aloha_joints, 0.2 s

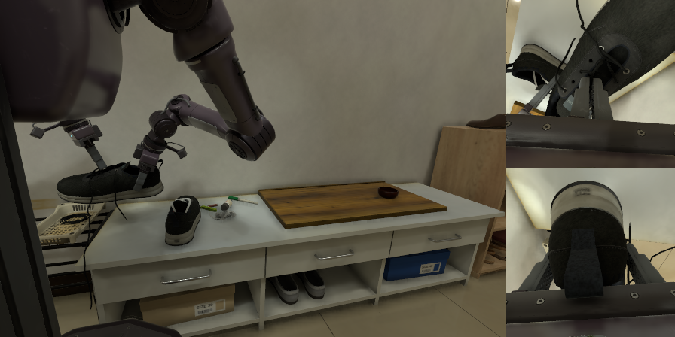R joints 27 31 -34 99 -74 -35 22, 489 -74 568, 24 42 -87, -97 0 -26, 81. L joints 84 35 -97 102 -60 -3 94, 474 27 626, 9 -35 -93, 88 47 -10, 3. Torso joints 468. Base. Camera -331 -235 808, 93 -25 -25, -25 -97 2
[1.466, 0.612, -1.692, 1.781, -1.042, -0.056, 1.639, 0.03, 0.468, 0.549, -0.588, 1.728, -1.299, -0.617, 0.380, 0.74, 0.468, 0.000, 0.000, 0.000]

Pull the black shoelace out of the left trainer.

[1.437, 0.652, -1.667, 1.871, -1.048, -0.159, 1.831, 0.05, 0.464, 0.551, -0.583, 1.731, -1.295, -0.610, 0.378, 0.65, 0.468, 0.000, 0.000, 0.000]
